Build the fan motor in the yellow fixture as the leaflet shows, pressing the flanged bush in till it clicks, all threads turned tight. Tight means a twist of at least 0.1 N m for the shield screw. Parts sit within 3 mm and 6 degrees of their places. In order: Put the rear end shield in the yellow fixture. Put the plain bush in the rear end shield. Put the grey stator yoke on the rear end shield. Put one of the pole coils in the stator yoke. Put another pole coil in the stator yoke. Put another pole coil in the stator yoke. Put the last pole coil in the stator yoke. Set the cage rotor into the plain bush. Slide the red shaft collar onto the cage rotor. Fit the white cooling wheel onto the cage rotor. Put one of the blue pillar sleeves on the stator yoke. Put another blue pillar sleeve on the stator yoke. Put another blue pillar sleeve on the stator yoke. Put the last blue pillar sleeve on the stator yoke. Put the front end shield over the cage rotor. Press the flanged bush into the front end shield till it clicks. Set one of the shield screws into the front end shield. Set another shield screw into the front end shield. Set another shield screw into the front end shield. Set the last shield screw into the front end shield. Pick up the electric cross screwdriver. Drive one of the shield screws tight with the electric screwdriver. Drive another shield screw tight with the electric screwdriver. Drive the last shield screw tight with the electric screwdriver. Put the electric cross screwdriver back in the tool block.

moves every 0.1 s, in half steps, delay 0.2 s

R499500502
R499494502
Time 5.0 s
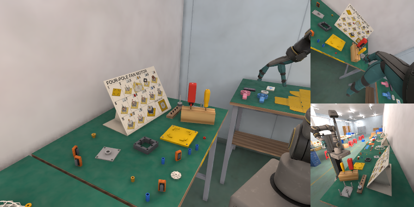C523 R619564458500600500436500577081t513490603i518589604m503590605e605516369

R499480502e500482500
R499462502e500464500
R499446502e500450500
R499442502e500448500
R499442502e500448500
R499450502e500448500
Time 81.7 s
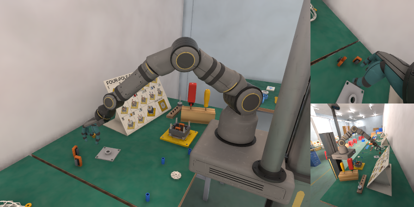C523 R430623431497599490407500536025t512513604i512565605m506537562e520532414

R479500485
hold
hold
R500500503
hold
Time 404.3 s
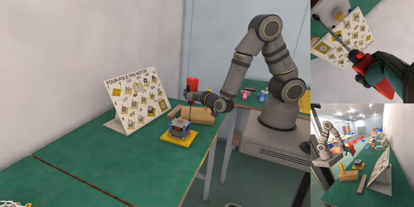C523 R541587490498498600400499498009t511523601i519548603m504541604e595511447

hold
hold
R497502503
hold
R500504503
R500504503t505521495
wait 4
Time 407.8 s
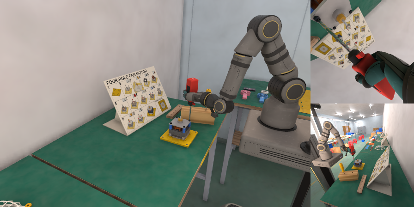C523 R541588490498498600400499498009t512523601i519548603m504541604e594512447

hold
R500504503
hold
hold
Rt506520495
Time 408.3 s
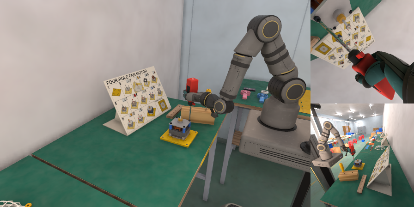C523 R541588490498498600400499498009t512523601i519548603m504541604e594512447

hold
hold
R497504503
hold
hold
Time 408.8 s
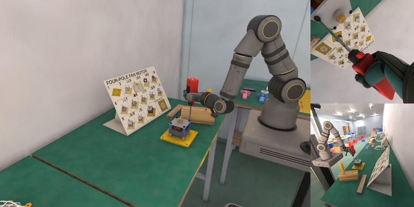C523 R541588490498498600400499498009t513523601i519548603m504541604e594512447

hold
hold
hold
hold
hold
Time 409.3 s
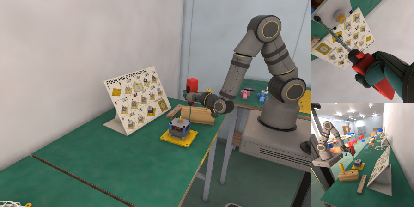C523 R541588490498498600400499498009t513523601i519548603m504541604e594512447

R500504503
hold
hold
hold
hold
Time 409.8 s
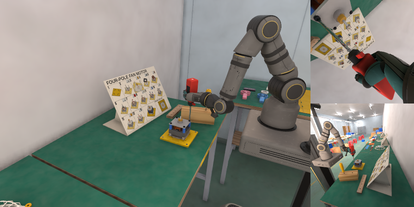C523 R541588491497499600400499497009t513524601i519548603m504541604e594512447

R500504500
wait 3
Rt504519496
R499506501
hold
hold
R500506503
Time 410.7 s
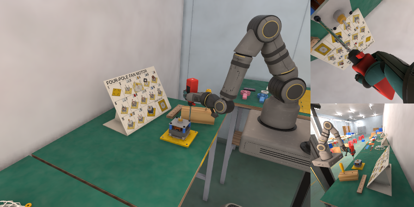C523 R541589490496499600400499496009t512523601i519548603m504541604e594512447

hold
hold
hold
hold
hold
hold
hold
hold
hold
R497508503
hold
hold
hold
hold
R500508503
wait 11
R499504504
R499500504
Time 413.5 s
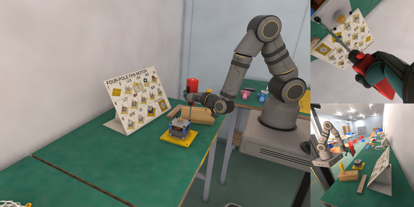C523 R541589490497499600400499497009t512523601i519548603m503541604e594512447

R499498504
hold
R497498503503498503500
R497500503501494501500
R497498503501492501500
R499498501500490503500
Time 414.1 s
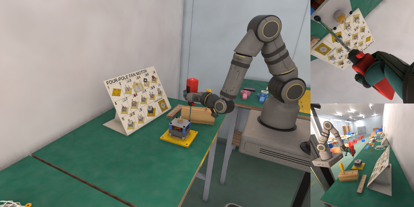C523 R541588490495498600400499495009t513523601i519548603m504541604e594512447

R499498501500490503500
R499498501500490503500
R497496503
R497494503
R497490503
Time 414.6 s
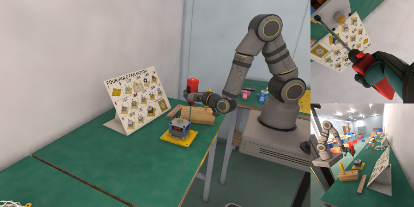C523 R540588490488498599401500488009t513523601i519548603m504541604e595511447

R499488501500500503500
hold
hold
hold
Rt501520495m501489494
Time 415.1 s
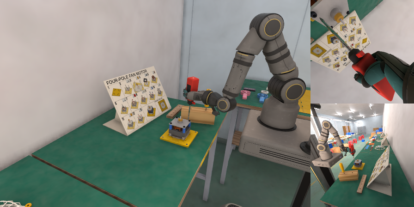C523 R540587490487497599401498487009t515523601i519548603m504540604e596511447

hold
R500496503
R502478507500504500500
R504462518499508499500
R515460548499520499500t500520496m501490496
R524472579499530499500
R528488600499538499500
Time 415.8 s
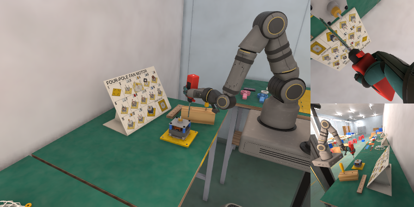C523 R541582493492498600400499492008t514523601i519548603m503540604e601508448

R531498609497544500500
R533504610499546499500
R531510609499544499500
R528520600499540499500
R524530582497532500500
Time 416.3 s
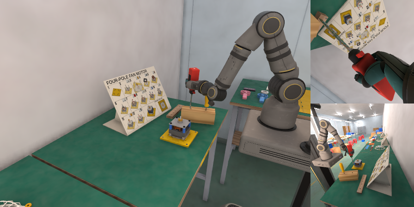C523 R549581516524498597403500524009t513523601i519548603m503541605e598510453

R515538554497522500500
R509540528497512500500
R503528511
Rt500520495m501488494
R500502500
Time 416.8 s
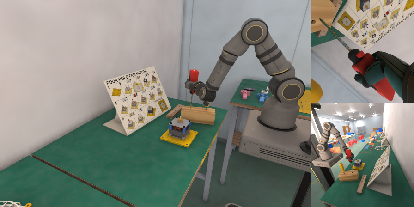C523 R552589527539499592408500539009t513523601i519548603m503541605e589516457

hold
Rm501487493
R500500503
R503500511
R506502523499500501500m501489494
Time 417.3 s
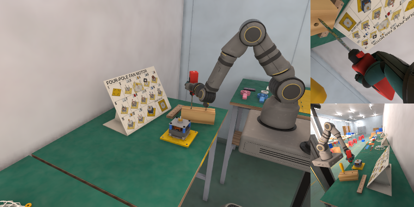C523 R552589527539499592408500539009t513523601i519548603m503540604e589516457

R507502530
R509504531497500503500
R507504527
R505506521
R503508514
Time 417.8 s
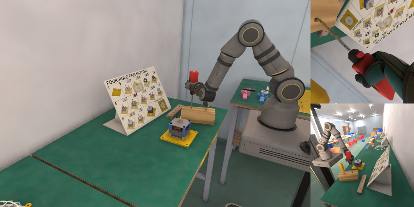C523 R554590532539500592408499539008t512523601i519548603m504540604e589517459

R502508507500500500500
R501508501
R500508500
R500508500
R500508500
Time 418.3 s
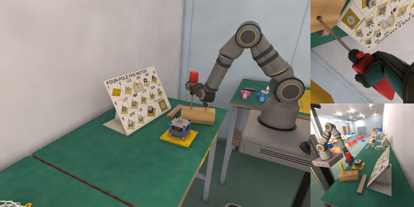C523 R554592534539500592408499539008t512523601i519548603m504540604e587518460

hold
hold
hold
R501516501
R501532501e480524512
R501546501e471536516
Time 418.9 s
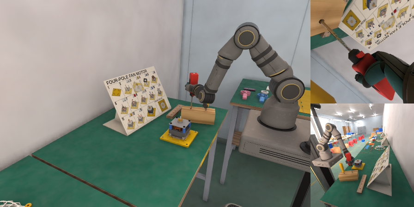C523 R554593534539500592408499539008t512523601i519548603m504540604e586520460

R501548501501500501500e469538515
R503548500
R503546500
R503538500499500501500
R501526501
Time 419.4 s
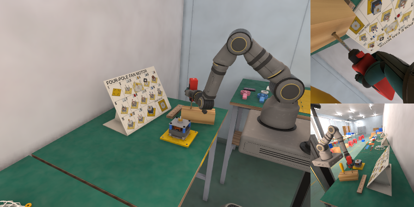C523 R554603534539499592408498539008t512523601i519548603m504540604e579528463

R501514501
R500506500t500515497i498489496m500492497
Rt500505499i499496499m500497499
Rt500499500i501500500m501500500
Rt501499500i501501500m501500499
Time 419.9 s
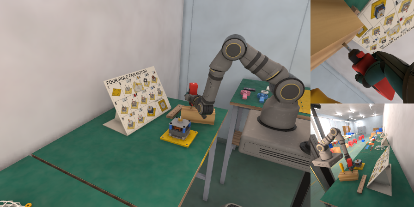C523 R554608534539500592408498539009t512523601i518549603m503541604e577531464

Rt501499500i501501500m500501499
Rt500499500i500501500m500501499
Rt500495502i500507501m500509500
Rt500487503i500516502m500523501
Rt501480503i500525501m501528500
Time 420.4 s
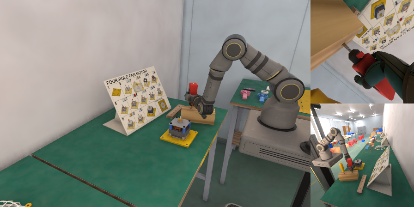C523 R554608534539500592408498539016t512519601i519553604m503544604e577531464

Rt501477501i498526499m500524500
Rt501485501i498517500m500519500
Rt500493500i499506500
Rt500501500
Ri500498500
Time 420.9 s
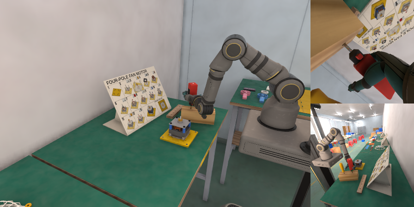C523 R554608533539500592408498539075t513494604i518584605m504578605e577531464

hold
Rt500501500
Rt500501500
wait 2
Rt500506500i500494500m500495500
hold
Rt499506500i500494500m500495500
Rt499505500i500494500m500495500
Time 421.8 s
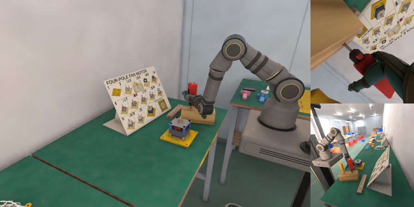C523 R554608533539500592408498539064t513501604i518577605m504578605e577531464

Rt500505500i500494500m500495500
Rt500505500i500494500m500495500
Rt500505500i500495500m500495500
Rt500505500i500495500m500495500
Rt500505500i500495500m500495500
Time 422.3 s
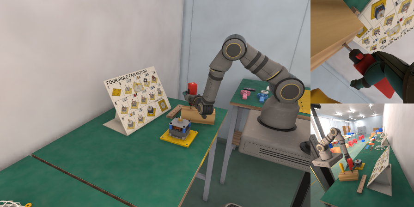C523 R554608533539500592408498539050t513508604i518569605m504571605e577531464

Rt500505500i500495500m500495500
Rt500499500i500495500m500495500
Ri500501500m500495500
Ri500501500m500495500
Ri500502500m500495500
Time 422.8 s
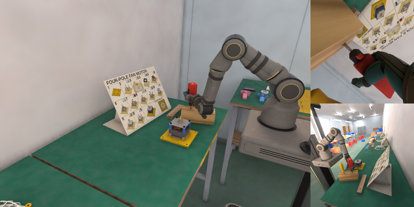C523 R554608533539500592408498539040t513510604i518563605m504563605e577531464

Rm500495500
Rm500495500
Rm500495500
Rm500495500
Rm500495500
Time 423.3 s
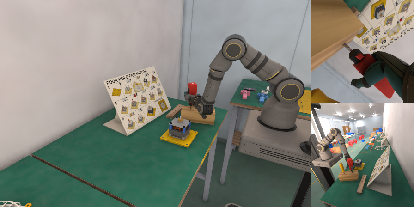C523 R554608533539500592408498539038t513509604i518565605m504556605e577531464

Rm500495500
Rm500495500
Rt500502500m500499500
Rt501513499i500494499m500499499
Rt501523496i499487498m500496497
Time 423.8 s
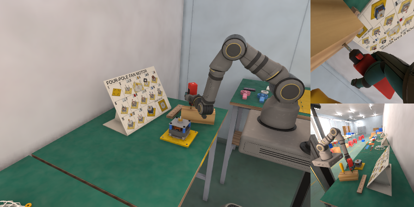C523 R554608533539500592408498539035t513509604i518565605m504550605e577531464

Rt502528493i499483496m500492496
Rt501520495m500491496
Rt501517495i500486496m500488496
Rt501514497
R501500501501504501500i500489498
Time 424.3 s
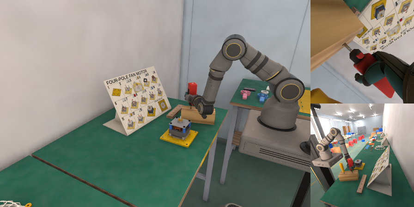C523 R554608533539500592408498539012t513526601i517555603m503546603e577531464

R501498501501512501500
R503498500500520500500
R503498500500528500500t500516496i500491498m502492497
R504498499500530500500
R504500499500530500500
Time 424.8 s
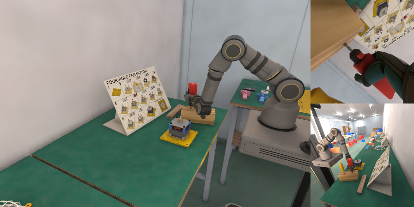C523 R555608533548499588412498548012t514524602i517553603m503544603e576532464

R504500499500522500500
R501500499
hold
hold
hold
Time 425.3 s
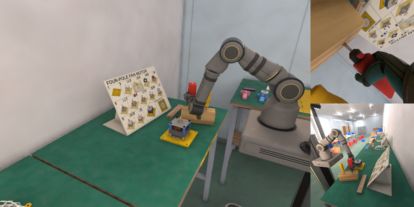C523 R556608533560499580420498560011t513525601i518553603m504545603e575534464

Rt500507499i500495499m500496499
Rt501500500i500501500m500499500
Rt500499500m500501500
Rt500499500i500501500m500501500
Ri500501500m500501499
Rt499500500i500502500m500502499
Rt499492502i500511502m500515501
Rt499482502i500520502m500523501
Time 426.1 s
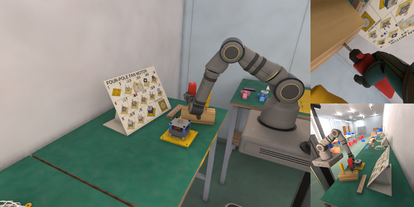C523 R556608533560499580420498560019t514521602i518557603m504548603e575534464

Rt499474501i499528500m500526501
Rt500479501i500521500m499522501
Rt500491501i500507500
Ri500497500
Rt500503500
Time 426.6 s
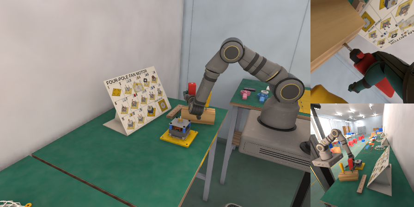C523 R556608532560499580420498560076t513494604i518587605m504580605e575534464

Ri500498500
R499500499
R494498494
R489494486
R481488473500496500500
R474482461500488500500t500498500i500502500m500502500
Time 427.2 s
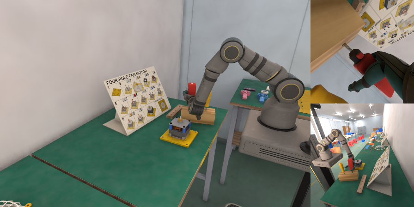C523 R555608532560499580420498560072t513497604i518582605m503582605e575533463

R470476445500476500500
R467472434500470500500t500495500i500505500m500505500
R472472428500466500500t500493499i500506499m500506500
R478474431500470500500
R484474442500478500500
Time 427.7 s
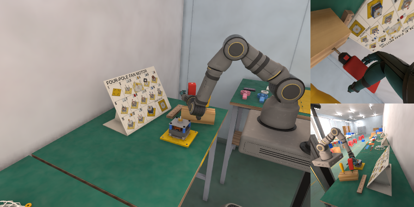C523 R549603521548499588412498548080t512494604i518586605m503585606e578528457

R490480459500486500500
R495488479m500501500
hold
hold
hold
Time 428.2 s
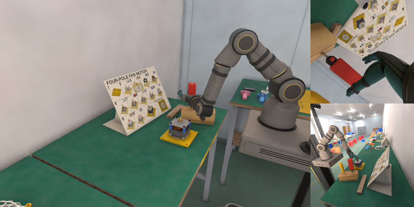C523 R545599511536499593407498536081t512489603i518590604m503589606e581524453

hold
hold
R500500503
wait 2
R500476506
R502448510
R503412514
R503392517
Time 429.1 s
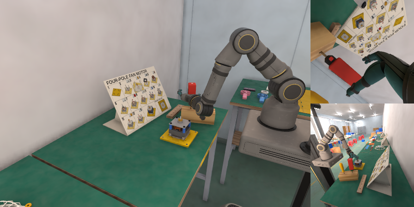C523 R545596512536499593407498536081t512489603i518590604m503590606e583521453

R502390516
R502406516
R502440510
R500470506
hold
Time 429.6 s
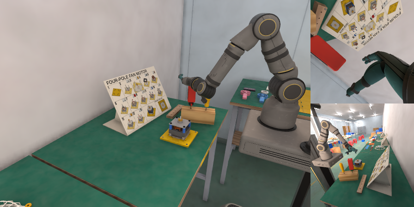C523 R546575515536500593407498536081t512489603i518590604m503590606e599509453

hold
hold
hold
hold
hold
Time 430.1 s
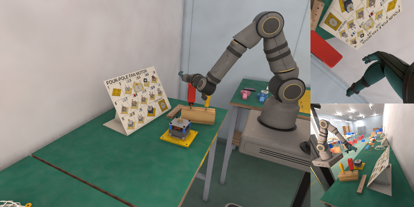C523 R546574515536499593407498536081t512489603i518590604m503590606e599509452

hold
hold
hold
hold
hold
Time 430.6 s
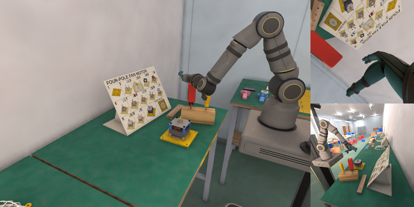C523 R546574515536499593407498536081t512489603i518590604m503590606e599509452

done
